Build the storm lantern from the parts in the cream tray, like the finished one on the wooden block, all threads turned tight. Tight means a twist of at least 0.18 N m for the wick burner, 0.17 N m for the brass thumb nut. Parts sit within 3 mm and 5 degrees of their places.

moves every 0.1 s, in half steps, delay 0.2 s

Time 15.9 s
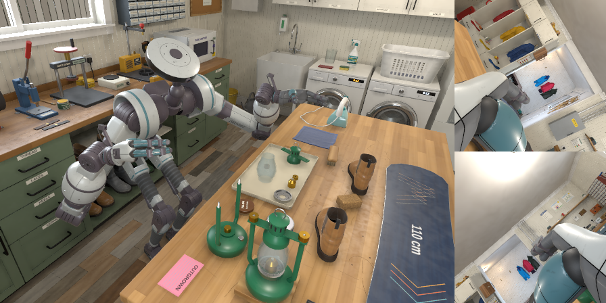C530 R452620463595496532528458414119t521486652i530630654m506630655e339731502 L594615563530490405405496471119t521513652i530370654m506370654e560708679

hold
R500496500 L500496500e497508488
R500488500e496488500 L500488500e491522461
R497478501e494476499 L498476499e483526443
R497468501e494466499 L497466501e479516437
R497458501e494458498 L497456501e479504437
R500448500e494450493 L499448502e483492434
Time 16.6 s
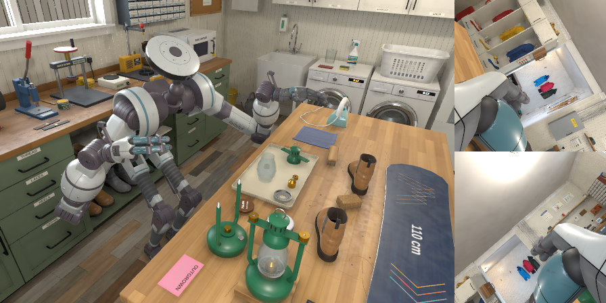C530 R452617463595496532528458414119t521486652i530630654m506630655e339728502 L594611563529490405404496471119t521513652i530370654m506370654e558711672

R500444500e496446489 L500444500498500499500e485484435
R500448500498500499500e497450492 L501446498e486478446
R500454500e499456497 L501454498e486476457
R500456500e498458499 L500456500e485474463
R500456500e499456497 L499456502e486472466
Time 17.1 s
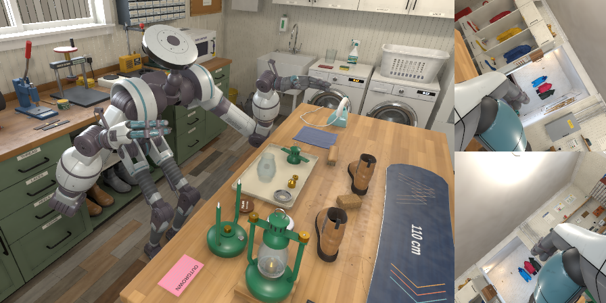C530 R452604463595496532527457414119t521486652i530630654m506630655e338715500 L594599564529489405404496471119t521513652i530370654m506370654e554708656

R500458500e500460500 L499458502e487470470
R500458500e500458500 L498456499e488470468
R500458500e499458502 L498458499e484468471
R500456500e499456502 L500456500e484468471
R499454502e500456500 L500454500e484466471
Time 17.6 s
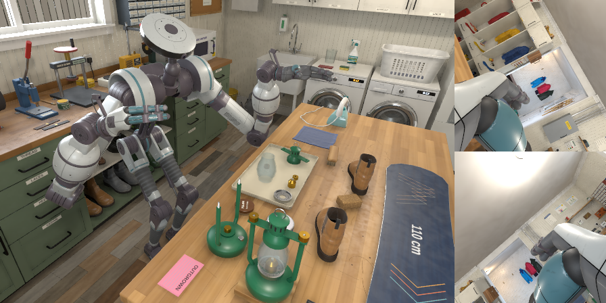C530 R452591463595496532527457414119t521486652i530630654m506630655e338704499 L593585564529489405404496471119t521513652i530370654m506370654e551701647

R499454502e500456500 L500452500e483464469
R500456500e499456502 L500454500e481464472
R498454499e499454502 L500454500e480464472
R497452501e499454502 L500454500e477462468
R499454502e500454504 L498454499e474464469
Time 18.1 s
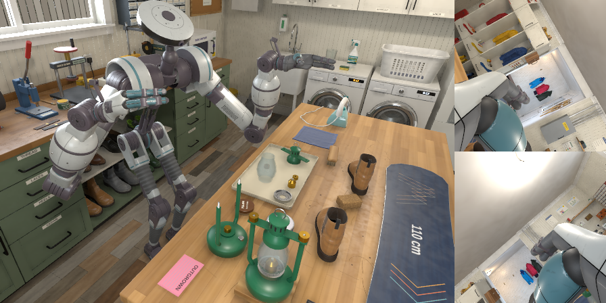C530 R452581464595496532527457414119t521486652i530630654m506630655e338692499 L593575564529489405404496471119t521513652i530370654m506370654e547691640

R500458500e499456508 L500458500e471464472
R501458498e497454507 L500458500e466464468
R501462498e495456511 L500464500e460466467
R501472498e496462520 L501472498e451472472
R503488499e494472519 L503488497e453484473
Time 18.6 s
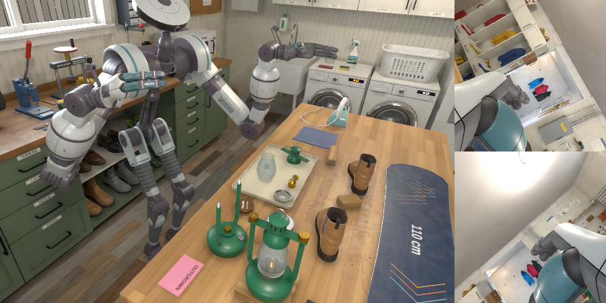C530 R452569464595496532527457414119t521486652i530630654m506630655e338680501 L593563564529489405404496471119t521513652i530370654m506370654e540681632

R503498497502500501500e492484509 L503500497502500501500e464496467
R503504497 L504508495e482504475
hold
L500494500
R499496502
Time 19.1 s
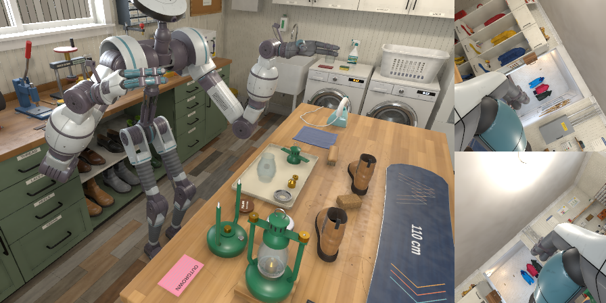C530 R452566463595496532528458414119t521486652i530630654m506630655e336674504 L594561563529490405404496471119t521514652i530370654m506370654e529678625

hold
B500499500
B500497500
B501494500
B501490500
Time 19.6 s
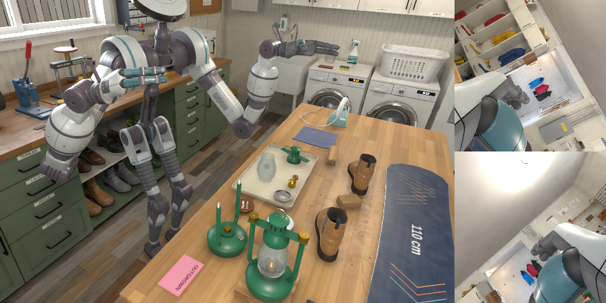C530 R452565463595496532528458414119t521486652i530630654m506630655e336674504 L594560563529490405404496471119t521514652i530370654m506370654e530678624

B502487500
B502484500
B502481500
B503478500
B503476500
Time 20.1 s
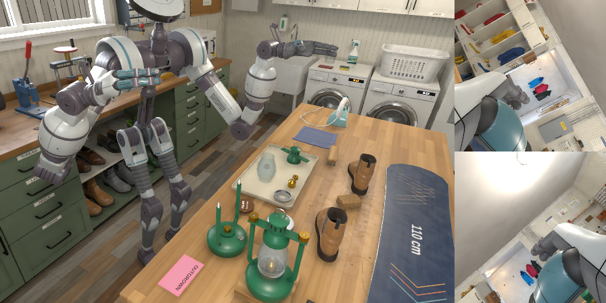C530 R449565458595496532528458414119t521486652i530630654m506630655e333674499 L590560558529490405404496471119t521514652i530370654m506370654e527678620

B503474500
B503471500
B504469500
B504467500
B505465500
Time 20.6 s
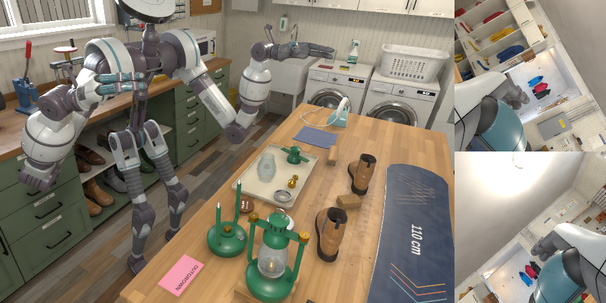C530 R441565446595496532528458414119t521486652i530630654m506630655e326674488 L583560547529490405404496471119t521514652i530370654m506370654e519678609

B505463500
B505462500
B504461500
B505460500
B505460500
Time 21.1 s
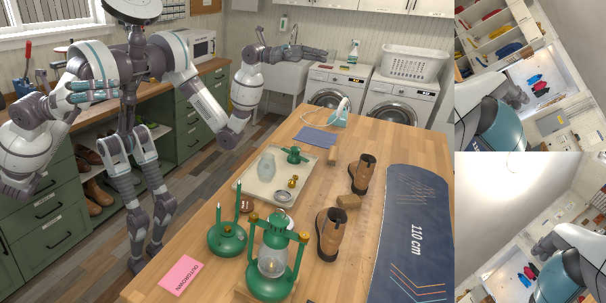C530 R432565432595496532528458414119t521486652i530630654m506630655e315674473 L573560532529490405404496471119t521514652i530370654m506370654e509678593

B505459500
B505459500
B505459500
B505460500
B505460500
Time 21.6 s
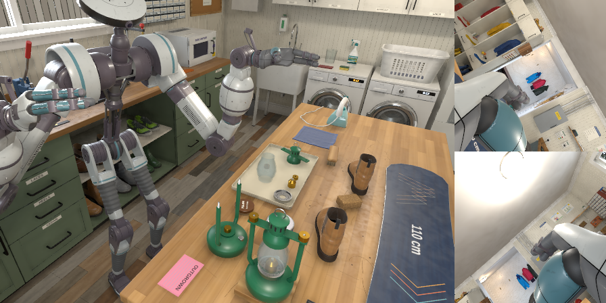C530 R419565412595496532528458414119t521486652i530630654m506630655e303674455 L560560512529490405404496471119t521514652i530370654m506370654e497678575

B505461500
B505462500
B504463500
B504464500
B504466500
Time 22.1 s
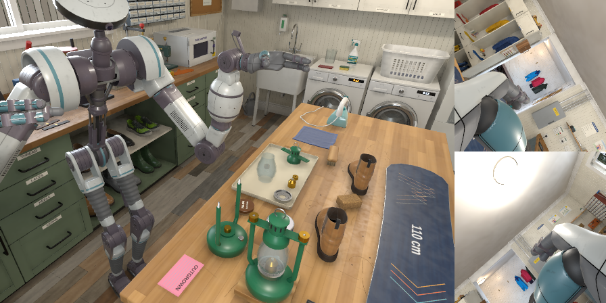C530 R407565395595496532528458414119t521486652i530630654m506630655e292674437 L549560495529490405404496471119t521514652i530370654m506370654e486678558

B504468500
B504470500
B504473500
B503475500
L501500503 B503478500
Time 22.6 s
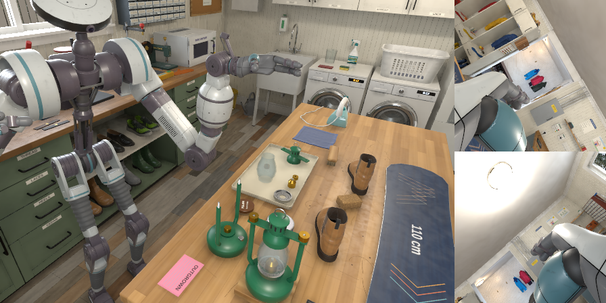C530 R397565381595496532528458414119t521486652i530630654m506630655e282674423 L539560481529490405404496471119t521514652i530370654m506370654e476678543

B502480500
B502483500
B502486500
B501489500
B501492500
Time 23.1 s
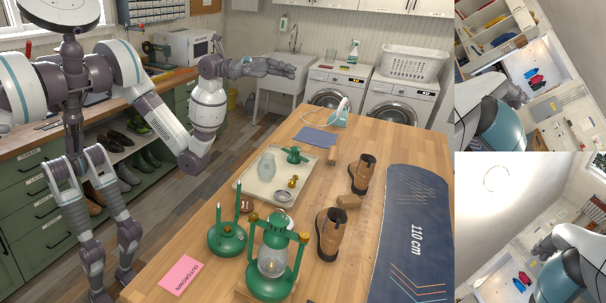C530 R391565372595496532528458414119t521486652i530630654m506630655e276674413 L533560472529490405404496471119t521514652i530370654m506370654e469678534

hold
B500499500
hold
hold
hold
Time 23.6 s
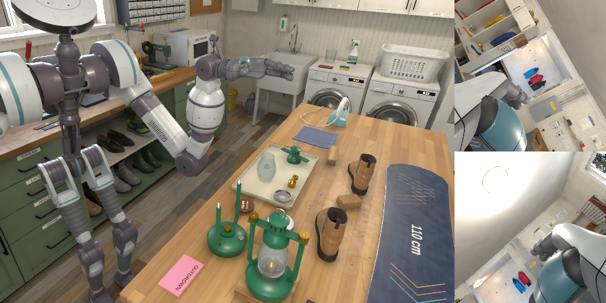C530 R390565369595496532528458414119t521486652i530630654m506630655e274674410 L531560469529490405404496471119t521514652i530370654m506370654e467678531

hold
hold
hold
hold
hold
L497498497
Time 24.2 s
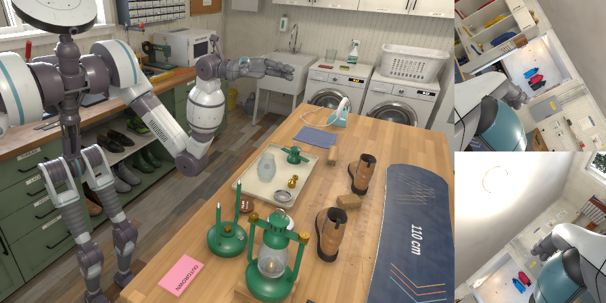C530 R390565370595496532528458414119t521486652i530630654m506630655e274674410 L531560470529490405404496471119t521514652i530370654m506370654e467678531

L494494489503502499500
L492490479503506497500e517488507
L488486468506508496500e525482513
L484482461507510494500e529476513
L479478454509510495500e536468511
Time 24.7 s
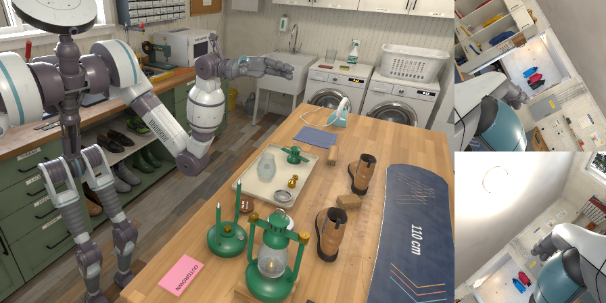C530 R390565370595496532528458414119t521486652i530630654m506630655e274674410 L530559467527491404404498473119t521514652i530370654m506370654e469676531

L474478445511512494500e541462516
L471480437514514493500e547456518
L470484434517516492500e551450522
L468490432520516494500e555444528
L471496431522514494500e558436532
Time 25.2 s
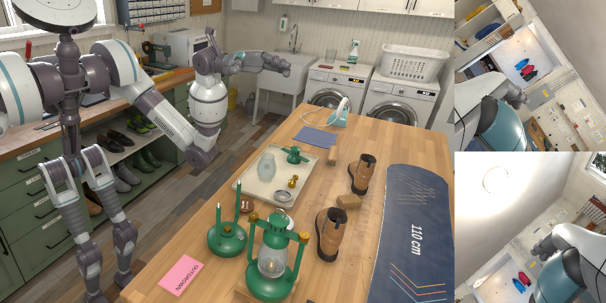C530 R390565370595496532528458414119t521486652i530630654m506630655e274674410 L524554454518498402402505482119t521514652i530370654m506370654e478668534

L473504432525514493500e558430536
L478516436527512494500e556428542
L485522443528510495500e556420546
L497534451531506498500e554414552
L509548460535504500500e550412556
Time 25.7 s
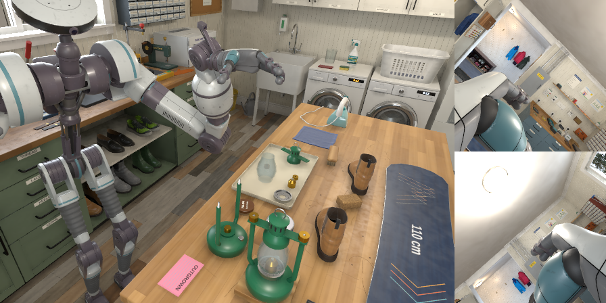C530 R390565370595496532528458414119t521486652i530630654m506630655e274674410 L516555436506518402401513496119t521514652i530370654m506370654e493651542

L520554474535500500500e545408563
L534566486536496502500e539406567
L548574501540494504500e533406569
L556582516541490507500e527408568
L562588529541488507500e520414565
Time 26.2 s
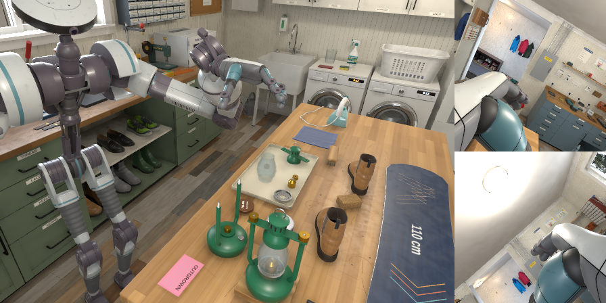C530 R390565370595496532528458414119t521486652i530630654m506630655e274674410 L518566427505543410401514501119t521514652i530370654m506370654e505629557

L561590540541486507500e514420558
L561590550540484509500e508426552
L560590559540482509500e506432546
L559586569540482509500e503436543
L560584578539482510500e500442541
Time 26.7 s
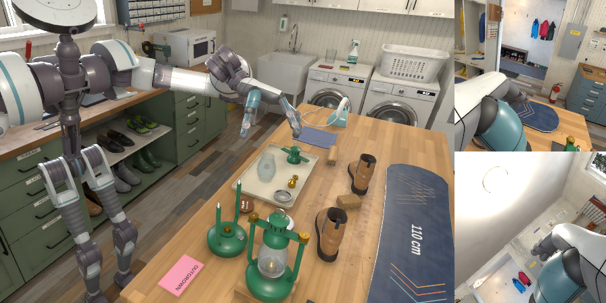C530 R390565370595496532528458414119t521486652i530630654m506630655e274674410 L535593435511574433401508493119t521514652i530370654m506370654e510608572

L562574588535480511500e497446542
L558570597533478510500e494450543
L554568602531478509500e493458541
L551556603528478510500e491460540
L546554605528478512500e490466537
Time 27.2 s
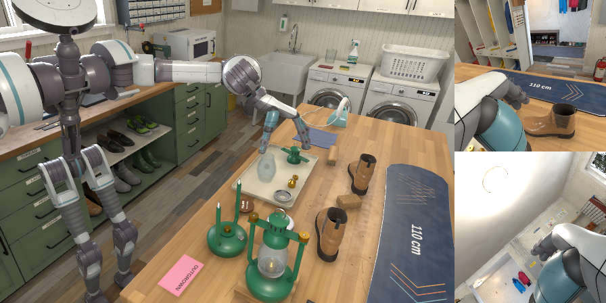C530 R390566370595496532528458414119t521486652i530630654m506630655e274674410 L551615458512592462403503477119t521514652i530370654m506370654e509593584

L539546602524480510500e489470535
L535540596522482510500e490474533
L528538591519482511500e492480529
L523532582516482509500e491482526
L518524573514484508500e491484526
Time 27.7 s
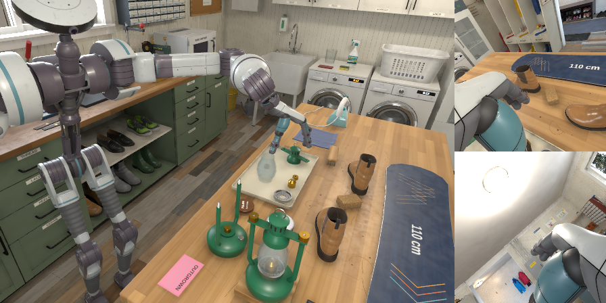C530 R390565370595496532528458414119t521486652i530630654m506630655e274674410 L562629486508599486408501460119t521514652i530370654m506370654e506585595

L514520563512488507500e492484518
L512522553510490507500e494490513
L509510539507492503500e494492513
L505512528506494502500e498496506
L502506516
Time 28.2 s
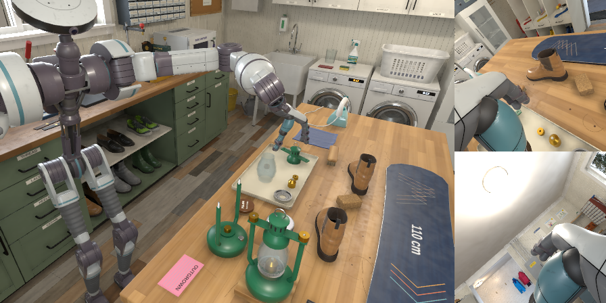C530 R390565370595496532527458414119t521486652i530630654m506630655e274674410 L566636505501600497414500449119t521514652i530370654m506370654e504581601

hold
L499502502502500501500
hold
hold
hold
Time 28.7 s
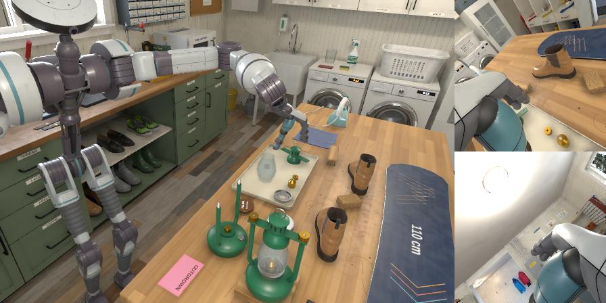C530 R390565370595496532528458414119t521486652i530630654m506630655e274674410 L567637509500600500416500446119t521514652i530370654m506370654e504580602

Ri499500500m500492500
Ri496500500m500468494
Ri493500499m501438471
Ri493500499m502436445
hold
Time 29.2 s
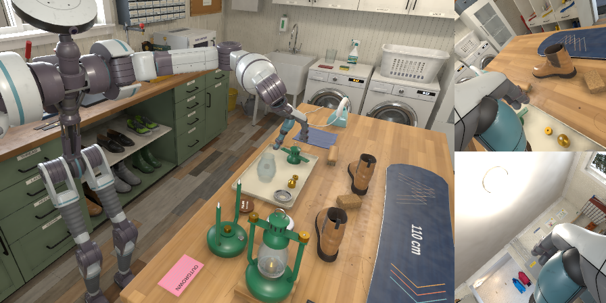C530 R390565370595496532528458414112t521486652i527629654m506609652e274674410 L567637509500600500416500446119t521514652i530370654m506370654e504580602

hold
Rm501497491
Rm501499493
hold
hold
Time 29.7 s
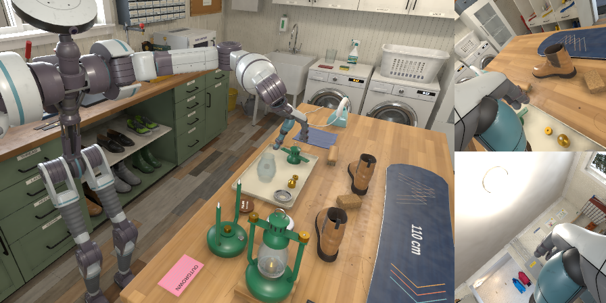C530 R390565370595496532528458414085t521486652i522629653m508555599e274674410 L567637509500600500416500446119t521514652i530370654m506370654e504580602

hold
R502498501503498499500
R503496503506496496500
R505496504509496493500e504504500
R507494505511494490500
R510492507514490487500e506504501
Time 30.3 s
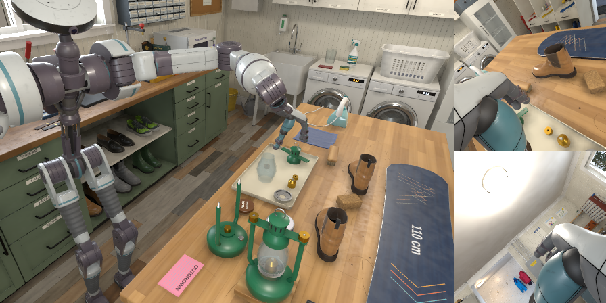C530 R390565370594494533528459413085t521486652i522629653m509554593e274674410 L567637509500600500416500446119t521514652i530370654m506370654e504580602

R509488508519488486500e508504501
R511488509522486484500e510506502
R511486509526484481500e514510502
R512484507528482480500e517510501
R511482509532480477500e519512502
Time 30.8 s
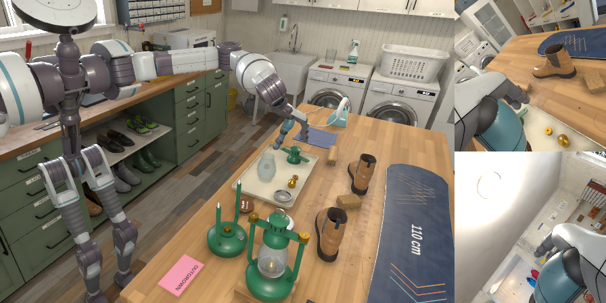C530 R392562372589479540532469411085t521486652i522629653m509554593e276675410 L567637509500600500416500446119t521514652i530370654m506370654e504580602

R511484509534476476500e520512504
R512486507540474474500e522514505
R511482505542470473500e524512504
R512486503543468471500e527514503
R513486501546466470500e527514503
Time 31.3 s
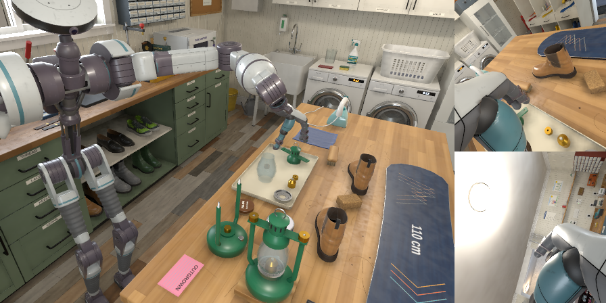C530 R395556375573448545546488412085t521486652i522629653m509554593e281678411 L567637509500600500416500446119t521514652i530370654m506370654e504580602

R513492499548464469500e529516504
R511492496551460468500e531516505
R511498494554456467500e531516505
R515500491554454465500e533514505
R518506488554452465500e534514506
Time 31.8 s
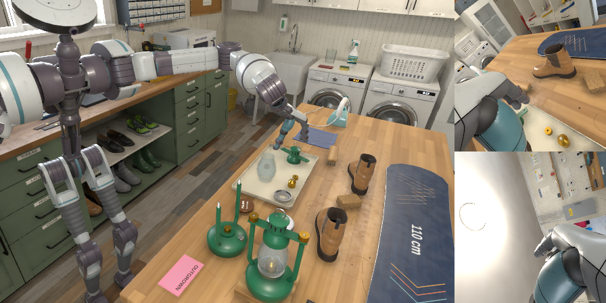C530 R396552375543418537569504428085t521486652i522629653m509554593e289682412 L567637509500600500416500446119t521514652i530370654m506370654e504580602

R519512486557450464500e535514504
R524520484560448463500e533514505
R528524486561444459500e533510504
R532528488560442458500e536508502
R538540488559442460500e536512507
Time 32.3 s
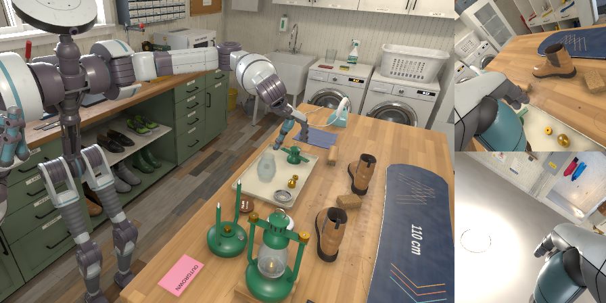C530 R399553369502400495596503472085t521486652i522629653m509554593e298686414 L567638509500600500416500446119t521514652i530370654m506370654e504581602

R543544490560442458500e537512505
R550546495560442458500e540510504
R555554500560442456500e539510506
R558554508558442456500e541508507
R562558514559444454500e541508507
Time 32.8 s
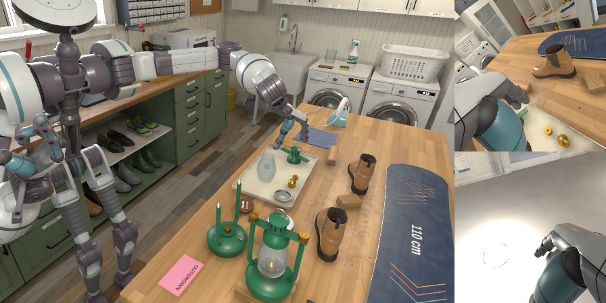C530 R409564365484422439593468517085t521486652i522629653m509554593e309689415 L567637509500600500416500446119t521514652i530370654m506370654e504580602

R566562520559446454500e541508507
R569560528557448453500e543506506
R570562535557450453500e543506508
R569562541557452453500e543506508
R566560548556454452500e542504509
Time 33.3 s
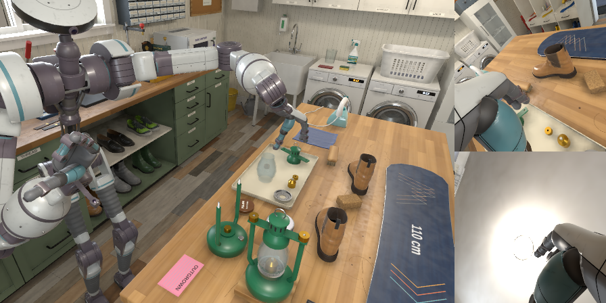C530 R424579366499464407561425528085t521486652i522629653m509554593e320691417 L567637509500600500416500446119t521514652i530370654m506370654e504580602

R564558554555458454500e540502509
R562556557557462455500e543502508
R561554561556466457500e543500508
R556554566553470458500e542500509
R551550568552474459500e540500509
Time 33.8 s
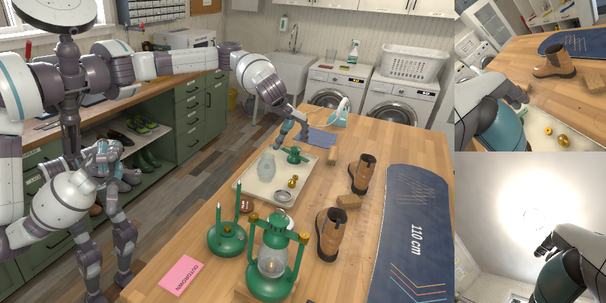C530 R444597378534506406515401499085t521486652i522629653m509554593e331693420 L567637509500600500416500446119t521514652i530370654m506370654e504580602

R547550568552476461500e537500510
R540544568549480462500e538500508
R536544568547482466500e535500509
R532544568546486470500e535498509
R526540566545488472500e535496509
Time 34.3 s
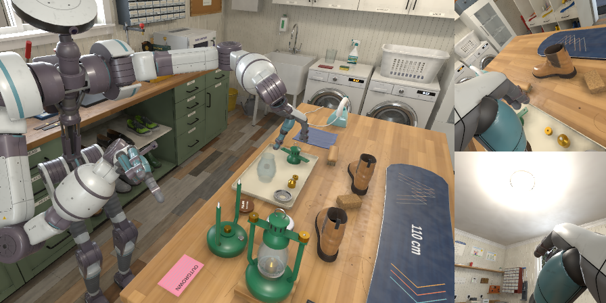C530 R459611397563528428485413453085t521486652i522629653m509554593e341693422 L567637509500600500416500446119t521514652i530370654m506370654e504580602

R523540562542492474500e532496507
R519540561540494478500e531498509
R517538557537496479500e531496509
R513542556536498483500e526498509
R512544553534498486500e525498508
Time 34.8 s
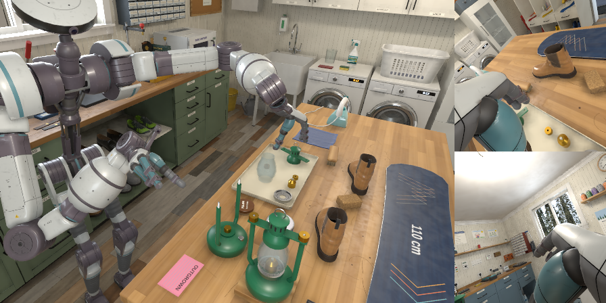C530 R467623415579532448472445422085t521486652i522629653m509554593e349692425 L567637509500600500416500446119t521514652i530370654m506370654e504580602

R511542550533498490500e525498508
R508548547531500494500e523498508
R507552544529502497500e522498510
R507558544528502501500e519500511
R507558540525500507500e517500512
